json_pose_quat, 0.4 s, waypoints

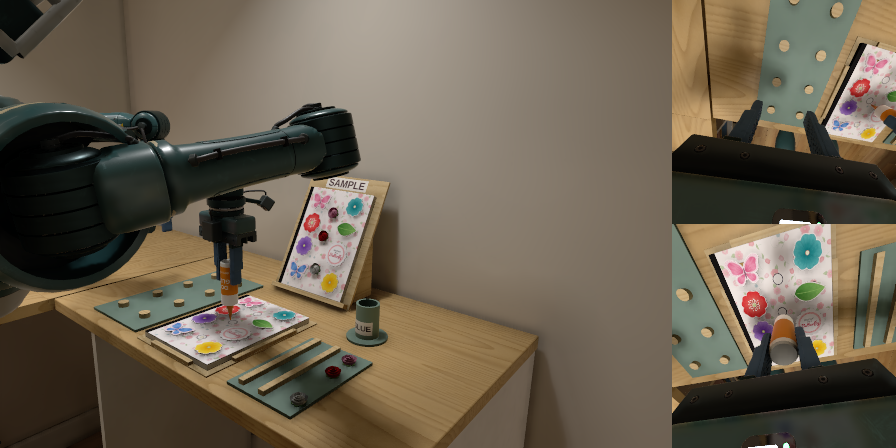R 416 -9 107, 0 0 -100, -1 -100 0, 30. L 420 230 170, 0 -1 -100, -1 -100 1, 57. Base. Camera -149 -717 419, 76 61 -23, 63 -78 2
{"right": {"position": [0.416, -0.009, 0.107], "rotation": [0.001, -1.000, 0.004, -0.001], "gripper": 0.030}, "left": {"position": [0.420, 0.230, 0.170], "rotation": [0.004, 1.000, -0.003, 0.000], "gripper": 0.057}, "base": [0.000, 0.000, 0.000]}

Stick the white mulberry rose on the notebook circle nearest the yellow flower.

{"right": {"position": [0.423, -0.008, 0.100], "rotation": [0.002, -1.000, 0.003, -0.003], "gripper": 0.025}}
